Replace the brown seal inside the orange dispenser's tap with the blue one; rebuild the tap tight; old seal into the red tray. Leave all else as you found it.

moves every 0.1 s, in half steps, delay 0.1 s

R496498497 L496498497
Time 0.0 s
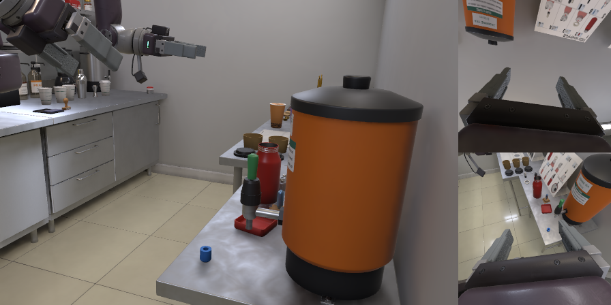C515 R449507401547559565586485451094e387414357 L485500487598511486514498599094e417427484

B501503503
B503512510
B505525520
B508536529
L505504515 B510546537
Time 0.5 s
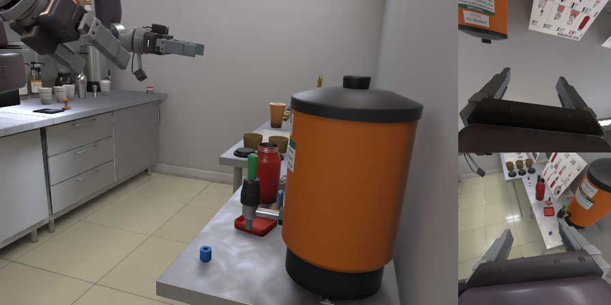C515 R451506409545559567588485454094e390413362 L483499496599511491510498599094e416427491

B511554544
B511559548
R498498501 B512561550
B512560549
B511556546
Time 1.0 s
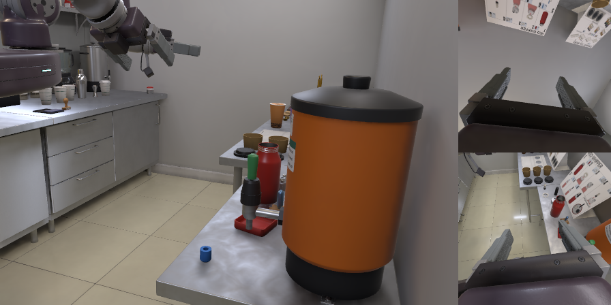C515 R461507455533559573594485470094e407413395 L478500547599512507493498600094e412427526

B510550541
L497496493 B509542534
B507531526
B504519516
hold
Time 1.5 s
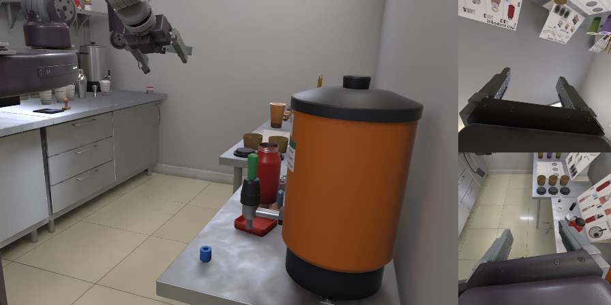C515 R462507490523560577597485482094e417413425 L467500583597512520481499598094e404427556

hold
hold
hold
hold
R498500505
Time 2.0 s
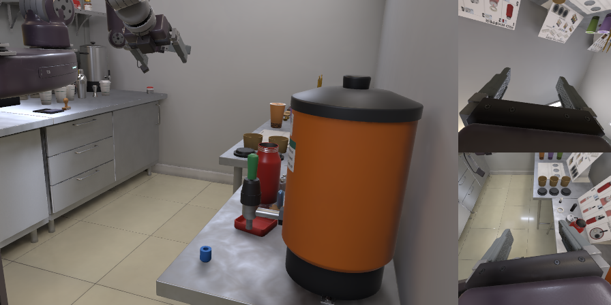C515 R462507490523559577597485482094e417413428 L466500582597511520480498598094e403427558

hold
hold
hold
hold
hold
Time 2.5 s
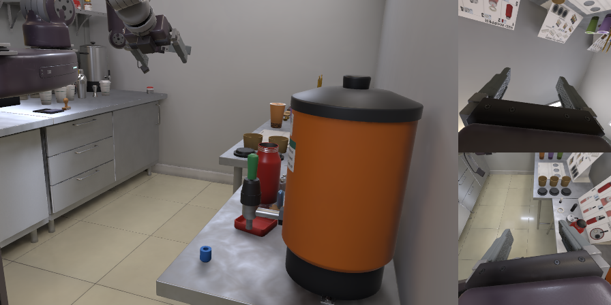C515 R462507490523559577597485482094e417414428 L466500583597511520480498598094e403427558

R498504496497498499500
R496518486491496500500
R493540470479490499500
R489564448467482496500
R489584425452476492500
